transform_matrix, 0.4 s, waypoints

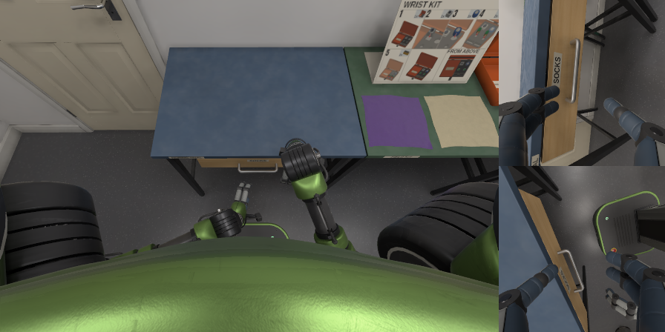R 348 -134 201, 0 0 -100, -98 21 0, 63, tips 0 -41 145, 12 40 147, -12 40 147. L 289 10 86, 79 -26 -55, -57 0 -82, 60, tips 0 39 146, 12 -38 147, -12 -38 147. Base. Head 0 69. Camera 87 0 895, 36 0 -93, 0 -100 0
right matrix: -0.209 -0.978 0.001 0.348 -0.978 0.209 0.000 -0.134 -0.001 -0.001 -1.000 0.201; gripper: 0.063; thumb: 0.000 -0.041 0.145; index: 0.012 0.040 0.147; middle: -0.012 0.040 0.147
left matrix: -0.210 -0.573 0.793 0.289 -0.966 -0.002 -0.257 0.010 0.149 -0.820 -0.553 0.086; gripper: 0.060; thumb: 0.000 0.039 0.146; index: 0.012 -0.038 0.147; middle: -0.012 -0.038 0.147
base: 0.000 0.000 0.000
head: 0.000 1.199

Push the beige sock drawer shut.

done
